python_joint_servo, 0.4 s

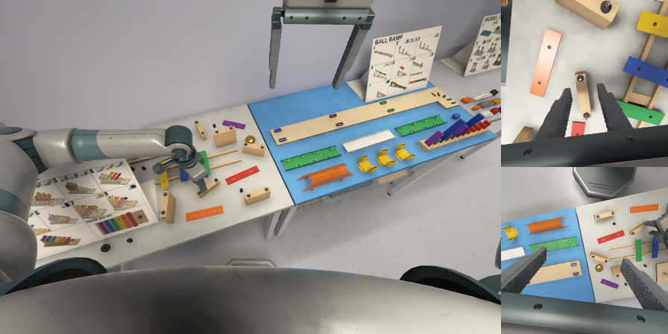R joints 112 31 -89 111 -68 95 -99, 511 -107 1268, 0 0 -100, 0 100 0, 128. L joints 62 45 -93 119 61 -80 31, 460 205 856, 0 0 -100, 72 69 0, 44. Torso joints 830. Base. Head 1 58. Camera 124 2 1540, 52 1 -85, 2 -100 0
right.servo_j([1.951, 0.546, -1.547, 1.945, -1.188, 1.654, -1.722])
right.gripper.move(0.128)
left.servo_j([1.081, 0.783, -1.630, 2.085, 1.056, -1.403, 0.548])
left.gripper.move(0.044)
torso.move(0.830)
base.move(0.000, 0.000, 0.000)
head.move(0.022, 1.019)

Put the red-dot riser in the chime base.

right.servo_j([1.952, 0.547, -1.547, 1.947, -1.188, 1.654, -1.721])
left.servo_j([1.086, 0.717, -1.634, 2.025, 1.060, -1.403, 0.555])
